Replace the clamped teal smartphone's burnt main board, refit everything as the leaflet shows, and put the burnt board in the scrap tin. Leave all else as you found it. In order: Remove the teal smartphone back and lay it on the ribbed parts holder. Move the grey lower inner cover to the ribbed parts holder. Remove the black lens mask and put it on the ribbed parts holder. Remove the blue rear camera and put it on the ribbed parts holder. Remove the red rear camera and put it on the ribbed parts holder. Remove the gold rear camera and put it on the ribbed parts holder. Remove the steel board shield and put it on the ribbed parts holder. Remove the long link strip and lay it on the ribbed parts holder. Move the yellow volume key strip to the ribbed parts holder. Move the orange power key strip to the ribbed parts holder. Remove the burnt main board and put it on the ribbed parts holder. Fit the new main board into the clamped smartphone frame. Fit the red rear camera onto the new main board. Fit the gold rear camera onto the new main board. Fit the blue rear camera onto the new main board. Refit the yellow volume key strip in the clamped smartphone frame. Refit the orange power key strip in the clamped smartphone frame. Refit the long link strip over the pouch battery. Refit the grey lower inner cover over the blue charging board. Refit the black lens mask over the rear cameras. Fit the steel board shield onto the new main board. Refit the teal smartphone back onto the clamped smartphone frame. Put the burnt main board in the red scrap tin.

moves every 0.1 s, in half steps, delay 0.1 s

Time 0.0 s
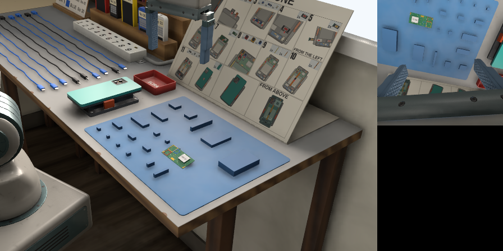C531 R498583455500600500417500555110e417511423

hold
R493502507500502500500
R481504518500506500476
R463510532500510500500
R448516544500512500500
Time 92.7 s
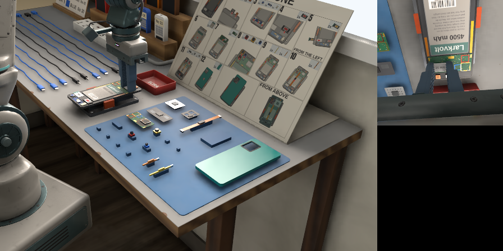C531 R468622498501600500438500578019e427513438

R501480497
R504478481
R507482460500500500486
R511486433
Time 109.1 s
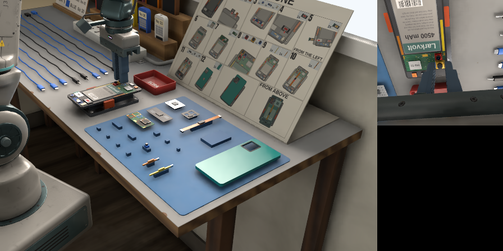C531 R463621506500600500438500579016e429514441

R505484482500518500500
R510492467500528500496
R515494454500536500500
R519494442500538500500
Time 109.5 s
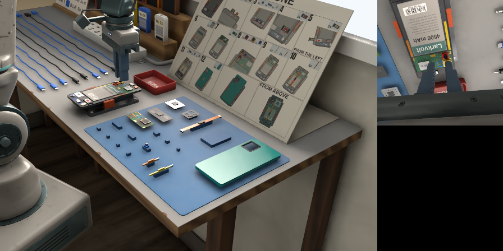C531 R464618502500600500450500586012e427513438

R521494438500540500500
R520498436500540500500
R520500436500538500500
R518500437500538500500
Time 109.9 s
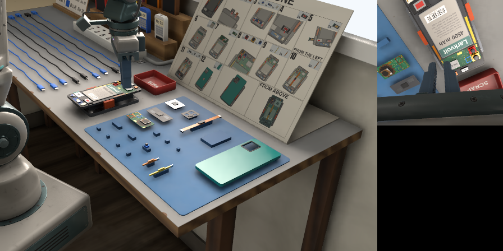C531 R468617489500600500476500597012e422512432

R521498438500538500500
R521500438500538500500
R520500436498540501500
R520500436498540501500
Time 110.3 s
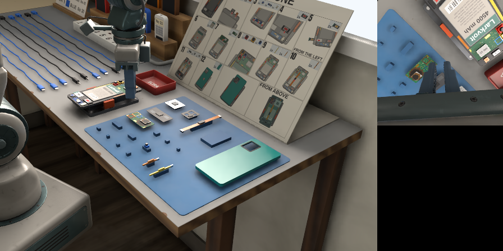C531 R472617476500600501503499600012e418511426

R520500439500538500500
R521500438499538498500
R520500436499538498500
R520500436500538500500
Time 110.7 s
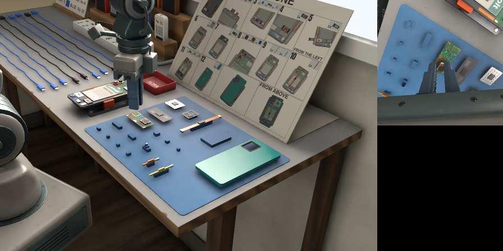C531 R476617464500600500531500595012e415511423

R520500436500540500500
R520504439498540501500
R520512439498538501500
R519518442500538500500
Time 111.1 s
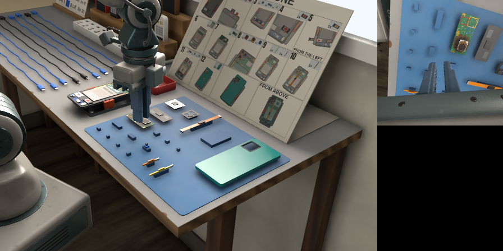C531 R480618451500600500556500583012e413511420

R518522447499538498500
R513520458499534498500
R508514473500526500500
R504508485500516500500
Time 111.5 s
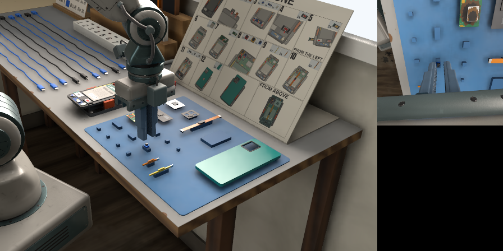C531 R483622441500600500575500566012e415511421

R503502493
hold
R500500500500500500500
hold
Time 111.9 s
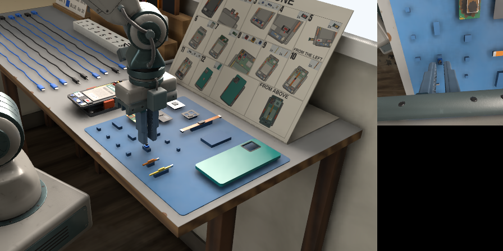C531 R484623439500600500578500562012e415511421

hold
hold
R500508500
R500516500500498500500
R500518500
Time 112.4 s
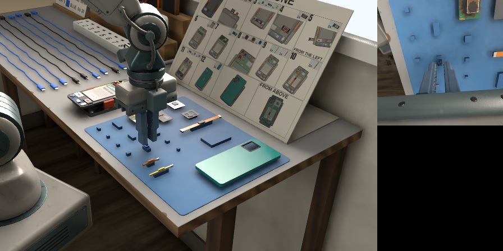C531 R484624440500600500578500562012e416511421

R500512500
R500506500
hold
hold
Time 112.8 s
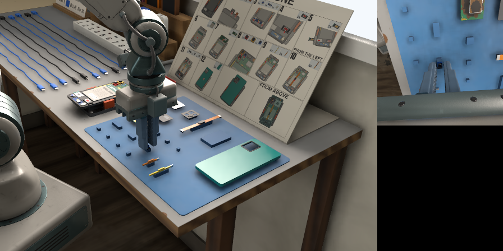C531 R484626440500600500578500563012e418511422

R500500500500500500496
hold
R500500500500500500494
hold
